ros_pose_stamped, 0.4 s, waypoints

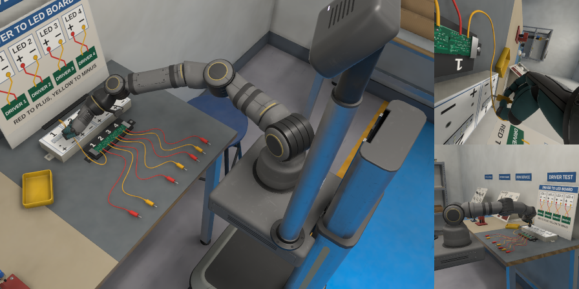R 662 259 75, 71 34 -62, -39 92 5, 2, tips 15 27 91, 16 46 92, 6 37 53. Base. Camera -154 730 1117, 32 -54 -78, -81 -58 7
pose: {position: {x: 0.6621, y: 0.2588, z: 0.0746}, orientation: {x: -0.168, y: 0.883, z: 0.111, w: 0.424}}
gripper: {position: 0.0023}
thumb: {thumb_x: 0.0148, thumb_y: 0.0270, thumb_z: 0.0907}
index: {index_x: 0.0156, index_y: 0.0463, index_z: 0.0921}
middle: {middle_x: 0.0057, middle_y: 0.0374, middle_z: 0.0531}
base: {forward: 0.0000, left: 0.0000, turn_left: 0.000}

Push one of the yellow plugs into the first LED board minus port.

pose: {position: {x: 0.6626, y: 0.2590, z: 0.0589}, orientation: {x: -0.166, y: 0.884, z: 0.116, w: 0.422}}
gripper: {position: 0.0000}
thumb: {thumb_x: 0.0156, thumb_y: 0.0312, thumb_z: 0.0886}
index: {index_x: 0.0164, index_y: 0.0418, index_z: 0.0900}
middle: {middle_x: 0.0056, middle_y: 0.0375, middle_z: 0.0545}
base: {forward: -0.0001, left: 0.0000, turn_left: 0.000}
